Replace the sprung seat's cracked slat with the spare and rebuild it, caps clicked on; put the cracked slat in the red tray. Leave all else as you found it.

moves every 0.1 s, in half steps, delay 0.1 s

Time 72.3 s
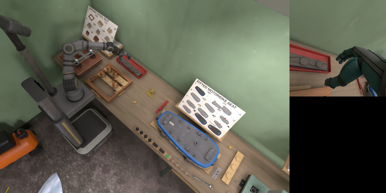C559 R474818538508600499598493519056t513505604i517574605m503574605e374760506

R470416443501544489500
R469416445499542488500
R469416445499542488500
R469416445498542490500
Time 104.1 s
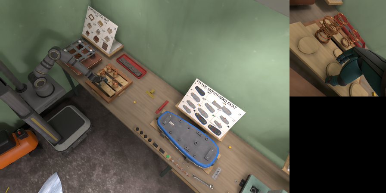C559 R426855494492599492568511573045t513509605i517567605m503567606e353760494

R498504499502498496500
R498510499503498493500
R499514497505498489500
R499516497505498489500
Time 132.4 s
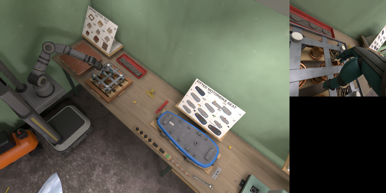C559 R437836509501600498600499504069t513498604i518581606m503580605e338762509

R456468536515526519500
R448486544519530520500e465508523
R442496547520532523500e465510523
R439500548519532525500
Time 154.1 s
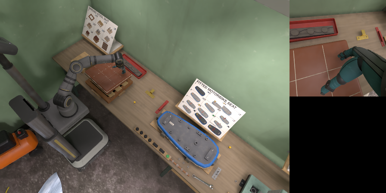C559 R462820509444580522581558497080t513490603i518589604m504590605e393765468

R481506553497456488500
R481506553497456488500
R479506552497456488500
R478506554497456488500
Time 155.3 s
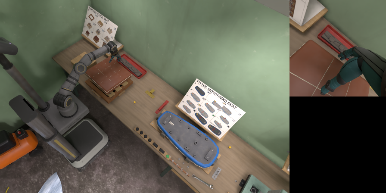C559 R451825537466591476569541560080t513490603i518589604m504590605e396778475

R489534528499478493500
R495542515502488496500
R498544508
R502532501
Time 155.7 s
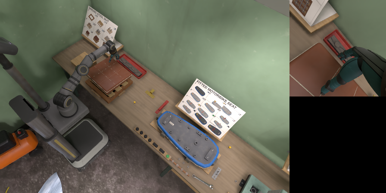C559 R449830543475592471560539570080t513490603i518589604m504590605e398784476

R500516500
hold
R501500498
hold
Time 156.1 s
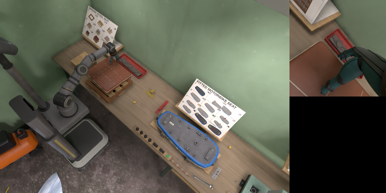C559 R449835543475592471560538570080t513490603i518589604m504590605e396784477

hold
hold
R501498498
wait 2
R497498492
R493498488
R489498486
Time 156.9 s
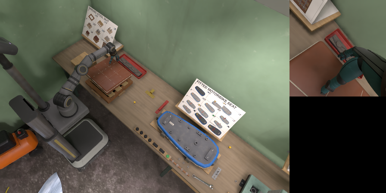C559 R449835543475592471560538570080t513490603i518589604m504590605e396783477

R490498489
R494498490
R495500491
R495500491e484496506
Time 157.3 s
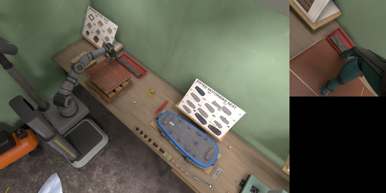C559 R447834541475592471560538571080t513490603i518590604m504590605e391779477

R494500490e484494506
R494500490i500498501
R494498490
hold
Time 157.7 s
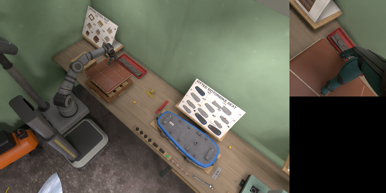C559 R446835540475592471560538571080t513490603i518590604m504590605e388777478

Ri500497501
Rm500499500
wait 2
R504488502m500498500
R508474506
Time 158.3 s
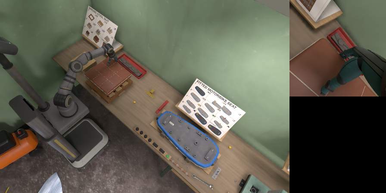C559 R445835539475592471560538570080t513489603i518590604m504590605e387776477

R506450505i500497501
R505434494i500499500m500501500
R513440464504502497500i500501500m500501500
R525458430508504493500
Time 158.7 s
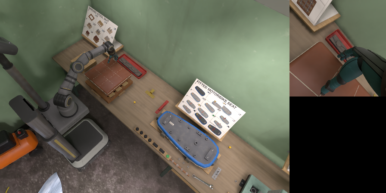C559 R446827540475592471560538570080t513489603i518587605m504589605e390776476

R537482400511504490500i500502500
R543498383513504486500e453422460
R546506376513504486500
R547510374513506486500
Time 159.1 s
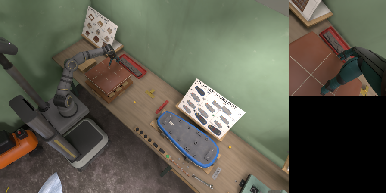C559 R452822525480595478563530571080t513489603i518588605m504589605e383762471

R547510374513506486500
R547510374513506486500
R547508374514506485500e509454440
R546510376513506486500
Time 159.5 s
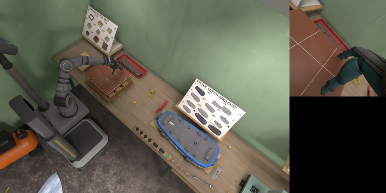C559 R461824503488598487568518571080t513489603i518587605m504589605e381751460

R542516389511506487500
R535524408510504489500
R524538441506502492500
R509550471
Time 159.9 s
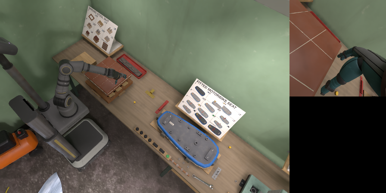C559 R469827483496600496571506570080t513489603i518587605m504589605e384746450

R501554494
R496546503
R495528506
R492514507
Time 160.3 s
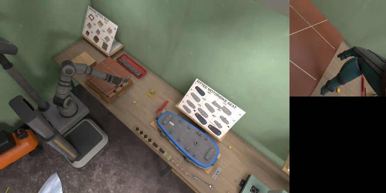C559 R470836479497600497571504570080t513489603i518587605m504589605e388747450

R491504509
R491500509
R491500509
R491500509
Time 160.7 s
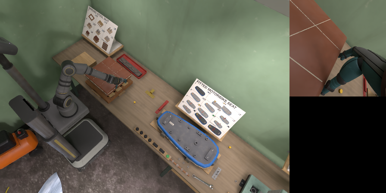C559 R468838481498600497571504570080t512489603i518587605m504589605e388747450

R492500507
Ri501503499
Rt502500500
hold
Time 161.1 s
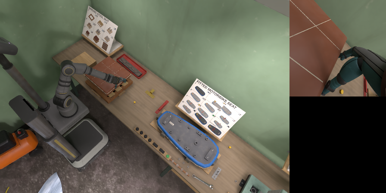C559 R467838482497600497572504570080t512490603i517588605m504589605e387746450

Ri501502499
R502498501t502499500
R511496492t503499500
R520492481
R527480471
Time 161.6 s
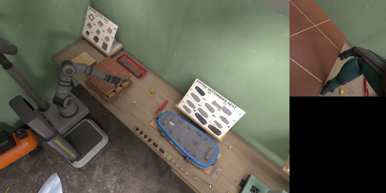C559 R468837481497600497571504570080t514489603i518588605m504589605e388746450

R530466466t499500500i500502499e504500495
R533442460
R532424456
R534410452i500503499
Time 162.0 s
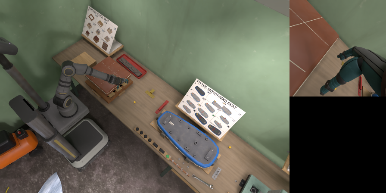C559 R473830475497600497571504570080t513489603i518586605m504589605e389746449

R533406449
R533408449
R530414452
R524432463
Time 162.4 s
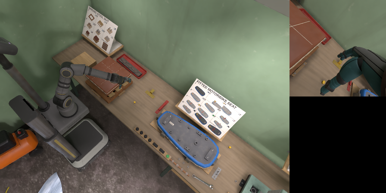C559 R479813466498600497571504570080t513489603i518588605m504589605e388744444

R517452475
R511474487
hold
hold
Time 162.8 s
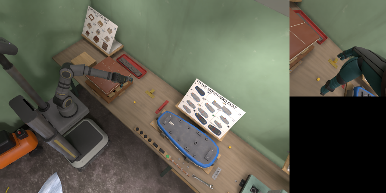C559 R482805461497600497571504570080t513489603i518588605m504589605e389744442

R500500500
hold
hold
hold
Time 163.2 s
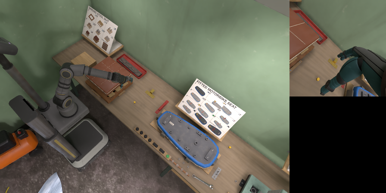C559 R482805461497600497571504570080t513489603i518588605m504589605e389744442

hold
hold
hold
hold
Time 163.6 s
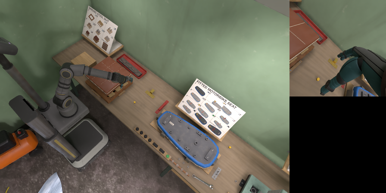C559 R482805461497600497571504570080t513489603i518588605m504589605e389744442

done
